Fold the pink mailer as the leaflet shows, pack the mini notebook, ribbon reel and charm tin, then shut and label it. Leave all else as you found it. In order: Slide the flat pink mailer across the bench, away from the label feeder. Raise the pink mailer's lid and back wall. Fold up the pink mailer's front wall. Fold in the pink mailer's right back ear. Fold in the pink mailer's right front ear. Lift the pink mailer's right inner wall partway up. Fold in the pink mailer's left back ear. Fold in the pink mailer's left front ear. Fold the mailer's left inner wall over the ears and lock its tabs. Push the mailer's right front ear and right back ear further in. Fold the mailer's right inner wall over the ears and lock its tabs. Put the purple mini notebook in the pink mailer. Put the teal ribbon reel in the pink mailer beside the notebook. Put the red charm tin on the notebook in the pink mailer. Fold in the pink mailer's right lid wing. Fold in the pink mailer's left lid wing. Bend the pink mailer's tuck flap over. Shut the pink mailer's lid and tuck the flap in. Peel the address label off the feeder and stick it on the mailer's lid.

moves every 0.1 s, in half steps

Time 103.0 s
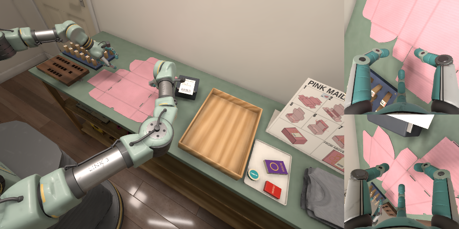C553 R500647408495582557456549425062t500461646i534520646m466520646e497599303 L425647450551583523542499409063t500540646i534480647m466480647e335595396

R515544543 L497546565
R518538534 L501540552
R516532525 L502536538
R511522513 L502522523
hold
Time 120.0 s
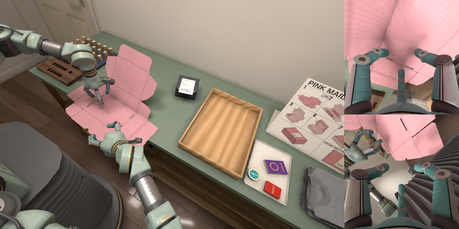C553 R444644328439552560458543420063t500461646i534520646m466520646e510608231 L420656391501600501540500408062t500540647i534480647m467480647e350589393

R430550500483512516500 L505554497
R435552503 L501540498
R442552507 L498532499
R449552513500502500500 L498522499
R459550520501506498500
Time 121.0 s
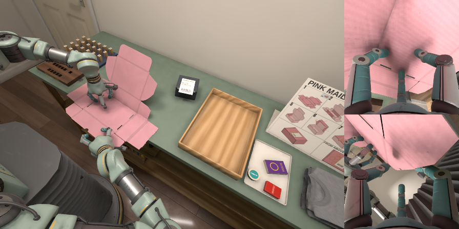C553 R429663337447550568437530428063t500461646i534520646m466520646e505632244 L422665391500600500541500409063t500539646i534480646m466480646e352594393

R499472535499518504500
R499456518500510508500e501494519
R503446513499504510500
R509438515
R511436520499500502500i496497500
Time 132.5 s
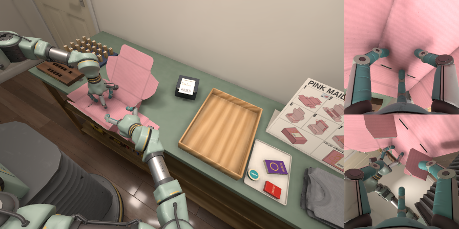C553 R457643348443546568440533427089t500446647i545526646m454526647e510613241 L422665391499600501542501409063t500540646i534481646m466481647e353593393

R555518401506516491500
R554532407507516489500
R544550419507518489500
R536564435507518489500
R523572461507516489500
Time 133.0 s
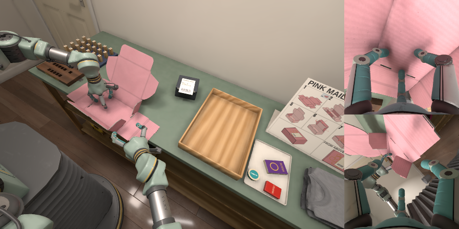C553 R467651331454546576434540436096t500444646i548528646m451528646e507605219 L422665391500600501542501409063t500539647i534480647m466480647e353594393

R518570488506514491500
R524550525
R532524550
R528496549
R518476532 Lt500501500
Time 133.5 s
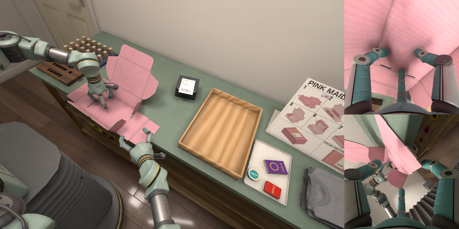C553 R473660334461545580432544442096t500444646i548528646m451528646e507610222 L422665391500600501542501409063t500539647i534480646m466480647e353594393

R503456511502496501500
R496438501504492501500 Lm498494501
R492414508506482502500
R486396521507472504500
R474384536511462507500i500500501e514502547
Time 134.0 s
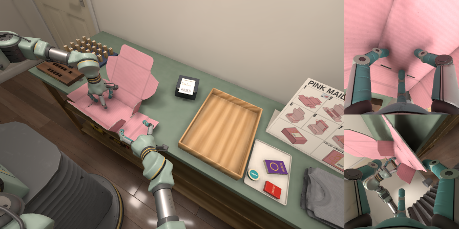C553 R473647336454543578436545438097t500444646i549529646m451528646e507608222 L422665391500600501542501409063t500539646i534480646m466480646e353594393

R456382548511456507500 Li499500501
R437390560509454506500
R422402566505456503500
R413424570502462501500i497497500
R412444568500470500500i496497500 Lt500501501
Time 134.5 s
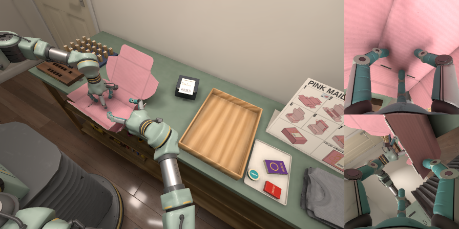C553 R461627347432537563455546424098t500444646i551530647m451528646e511610241 L422665391500600501542501409063t500539646i534480646m466480646e353594393

R423466556i496497500 Lm498494502
R442482540501490498500
R484492506504494493500i497498500
R527502470510492484500i497498500
R566528431526484472500
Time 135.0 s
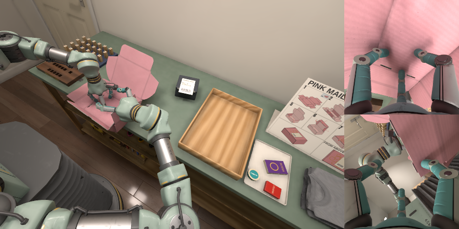C553 R453623352427539557464549420096t500444647i548527647m451528646e511611251 L422665391500600501542500409063t500539647i534480647m466480646e353594393

R583550404544474460500 Lt500502500
R579550389561464442500i499499500
R566530391571458426500
R562494430572458418500i501501500
R564468478568458417500i502501500
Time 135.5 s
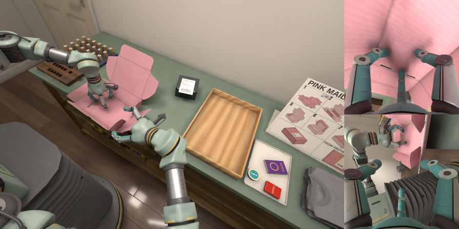C553 R468630333431545557506582443095t500444647i547527647m451528646e509607230 L422665391500600501542501409063t500539646i534480647m466480646e353594393

R560456532565456412500 L492520498505500495500
R548458569564450405500e515496574 L490518497513500489500
R529474593565444397500i501501500e516500602 L488518497521500483500t500502501m498495502
R512488604567436389500e514498611 L488518497528498479500i500500499
R500504608564428385500 L488518497531498477500
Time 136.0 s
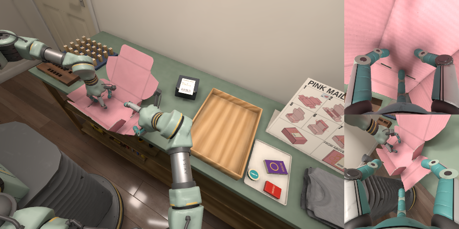C553 R478625345445559559570571495096t500444646i548528647m451528646e512606242 L422664391507599510543506410062t500539646i533480647m466480646e349593394

R494516610558422383500 L489520495533498476500
R492526608551418385500 L491520496531498477500i501500500m497495503
R490534607544416390500 L492522498528500481500
R492540601535416398500 L494522500520500487500
R493544597529420408500 L495524503m496497503
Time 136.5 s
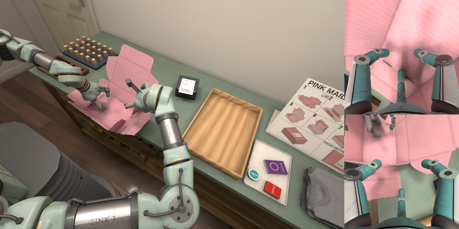C553 R477630363462572558586505550096t500444646i549528647m451528646e511605265 L421663390519594527545516412062t500539646i534480646m467479646e345593395

R496548594520430425500
R493552587513444441500
R474564568508464463500 Lm495498502
R450576547 Lt500504502
R432586530
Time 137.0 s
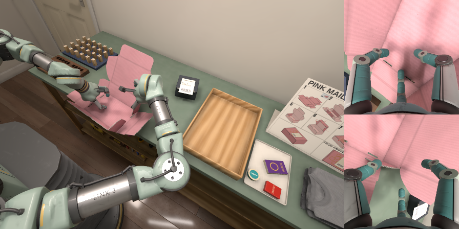C553 R474642381473580554552465578096t500443646i549528647m451528646e507605282 L421663389520593530546518413062t500539646i534480647m467479647e345593395

R425590524
R429582518 Lm494499502
R436570514501500498500
R450544501503500497500
R462518486508500494500 Lt500505501m494499502
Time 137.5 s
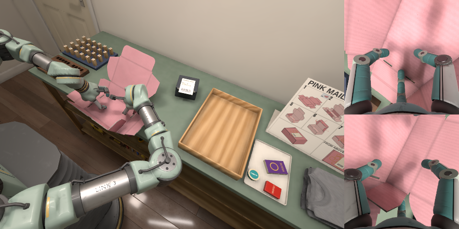C553 R461657384474580554550464578096t500443646i549528647m451528646e503614288 L421663389521593529545517413062t500539647i534480647m467479647e344593395

R473504476513500491500
R477498471515500490500 Lm494499502
R474500472515500491500m501498500 Lm493499502
R472502474512500493500
R474510483m502497500 Lm493500502
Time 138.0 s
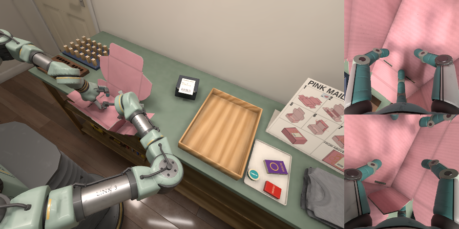C553 R456658379479576561548454575098t500444646i549528647m449531646e504616283 L421663389521593530545518413062t500539646i534480647m467480646e344593395

R480520489m503496501
R487524494m504495501
R490530497
Rt500499501i496498500m505494501 Lt500505502m492500502
R495526503500502500500t500501501i491495500m509491501
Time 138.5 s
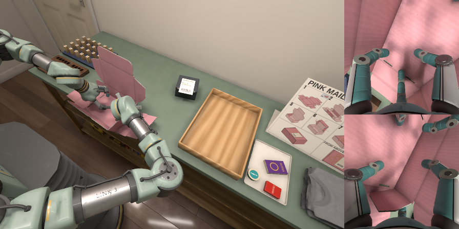C553 R454659377479575562547452574095t500450646i548528647m449534646e504617282 L421663389521593530545518413062t500539646i534480647m467479647e344593395

Rt500501501i491495500m510490501
R497524505t500498501i496498500m507491501 Lm492501502
Rt500496501i501501500m505492501
Rt500494501i504502500m504493501
Rt500493501i505502500m502493500 L497520505t500510501i504498500m488499502
Rt500492501i504502500m502494500 L491492504t500519501i510494500m480495501
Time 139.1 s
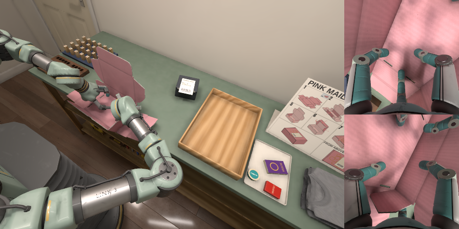C553 R454660377479576562547453574090t500453645i544525647m449534646e504618283 L421663390521593530545518412064t500540647i536479647m466480647e344593395

L485458502t500521500m478494500
Ri502501500m501494501 L471416501t500520500m477492500
Rt500492502m501495501 L458380503t500504499m489495499
Ri501501500 L435364512t500494499m505499499
L416370521499498498500t500491500m511501500e399430498
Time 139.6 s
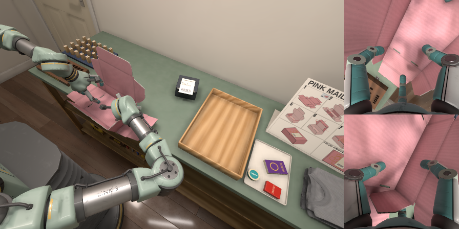C553 R454660377478576561547453575092t500452645i547527647m449533646e504617282 L416648391521593531545519413096t500557647i544475647m446473647e337582395

L403408532482496491500
L396454543461494481500t500497500m505501500
L395494553441490474500
Rt500491501 L403520563428488468500t500499500
L421536572419486464500m501500500
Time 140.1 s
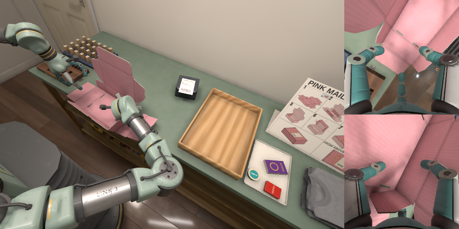C553 R454660377478576561547453575092t500453645i547527647m448534646e504617282 L395639399533594502551484415086t500551647i544475647m455474647e308586394

L442550580415486461500
L469558585416484459500
L496560586418484460500
L520554580427486464500
L538546574436488469500
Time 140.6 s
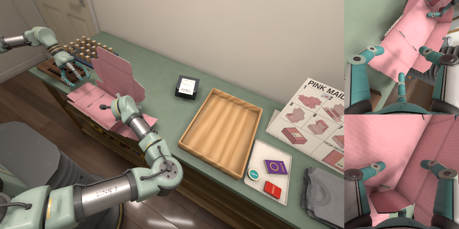C553 R454660377479576561547453575093t500452645i547527647m448533646e504617282 L392650414557571459546431445085t500550647i544475647m456474647e303604393

L556532554449492474500
L571516527462496480500
L574502495473500485500
L566496468478502488500
L535494447482498489500
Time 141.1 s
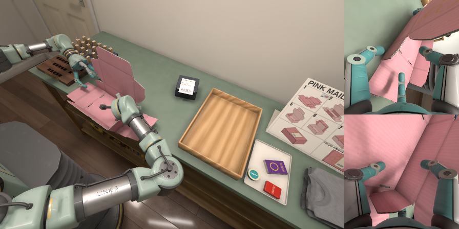C553 R454660377479576561547453575093t500452645i547527647m448533646e504617282 L405652416565552444537414464085t500550647i544475647m456474647e321612395

L496494437484490490500
L472492426488484491500
L468490417491482494500
L483490409493484494500
L505494404495486497500
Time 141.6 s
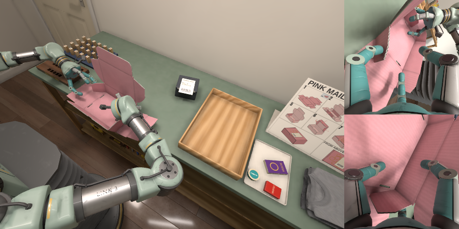C553 R454660377479576561547453575093t500452645i547527647m448533646e504617282 L402650401573544448536410474087t500550647i546474647m456474647e304618391

L529502408496490499500i497501500
L549508418498492499500
L565518434500488500500i496502500
L575524450500480500500e525522500
L577526467500466500500e522516502
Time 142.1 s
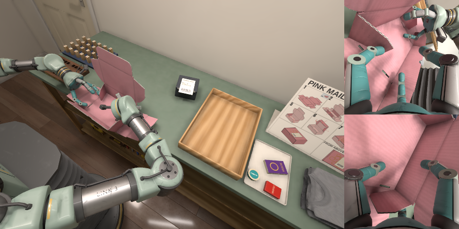C553 R454660377479576561547453575093t500452645i547527647m448533646e504617282 L413653387578544455538410478084t500550647i543475646m456474647e301622389

L577526481500454500500
L567520491501456498500
L554512500499466498500
L534506503499480498500
Li501499501
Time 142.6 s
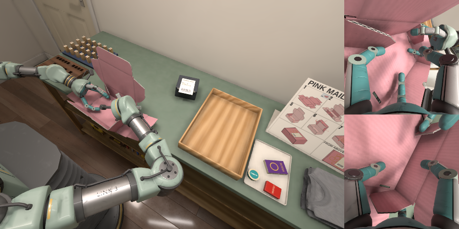C553 R454660377479576561547453575093t500452645i547527647m448533646e504617282 L425657386586544474542410488084t500550647i542476646m456474647e305623389

L487496501500508500500
L452486500500532500500i502499500e486516490
L421474508500546500500
L399462523501548498500
L390456539492534500500i502500500
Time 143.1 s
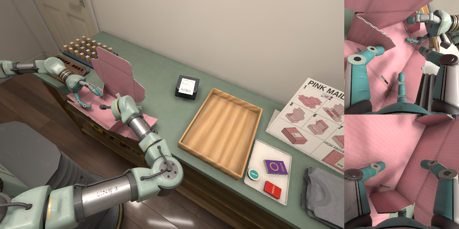C553 R454660377479576561547453575093t500452645i547527647m448533646e504617282 L413654388579545457539411479085t500550647i543475647m456474647e302624388

L390456556473504507500
L392462556454474519500
L391466545437448529500i499500500
L391472523424434536500i499500500
L396476495415426540500
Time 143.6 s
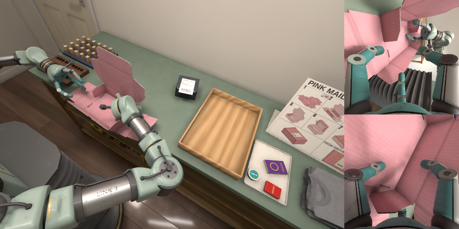C553 R454660377479576561547453575093t500452645i547527647m448533646e504617282 L394647396581542459551415514085t500550647i544475647m456474647e286617384

L407484469413422541500
L426494445413424539500
L448504430420428537500
L479512422430438531500
L512514424444452524500
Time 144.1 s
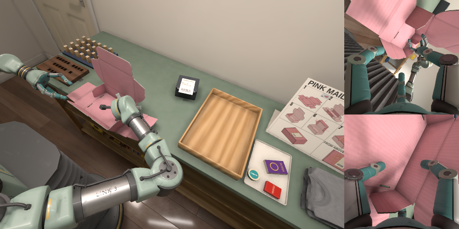C553 R454660377479576561547453575093t500452645i547527647m448533646e504617282 L380647386586547479542458581085t500550647i544475647m456474647e266608372

L542512437465470515500
L555504463481486507500
L555488502491496502500e544504537
L551474534496502499500e546502537
L553464549499504498500e555498542
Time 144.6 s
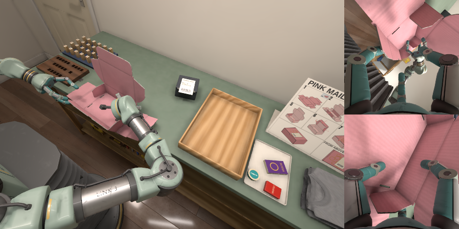C553 R454660377479576561547453575093t500452645i547527647m448533646e504617282 L390647383586548481536470588085t500550647i544474647m456474647e271608376

L563460544501508498500e565504544
L578464527499512498500i500501500e580506550
L589472509499520496500
L592488487499530496500i498502500
L586504471499538496500i497502500
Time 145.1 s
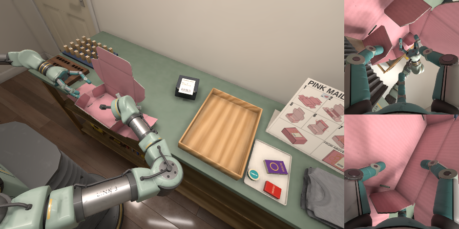C553 R454660377479576561547453575092t500452645i547527647m448533646e504617282 L404642387584546472545470584087t500550647i546474647m456474647e286610386

L575518458499546498500
L562528452501552498500i497502500
L546534450501558498500
L531534452501554498500
L517528459498542499500
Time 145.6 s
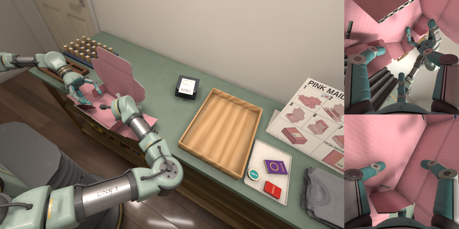C553 R454660377479576561547453575093t500452645i547527647m448533646e504617282 L416647376568546443573469562084t500550647i543476647m456474647e306616392

L508520469498526499500i499499500
Li500499500
L498498501500496500500i500498500
L488478528500468500500i501498500
L470460552500444500500
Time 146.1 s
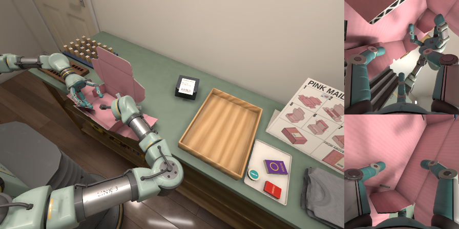C553 R454660377478576561547453575093t500452645i547527647m448533646e504617282 L416648376568545443572470562084t500550647i542475647m456474647e309617392

L443450568502430501500
L431452564502434501500i501499500
L447466544500456500500
Li501500500
L490494508
